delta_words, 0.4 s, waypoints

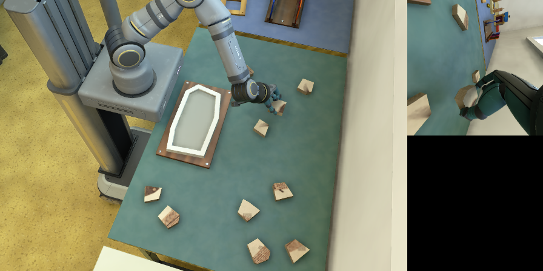R 254 952 655, 54 81 -24, 41 0 91, 31, tips 13 9 105, 13 67 105, 5 38 53. Base. Camera 1025, 0 87 49, 100 0 0

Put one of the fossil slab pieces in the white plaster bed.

R left 85 down 5 away 25 cw 5 close 15t501521497i502480496m500500500
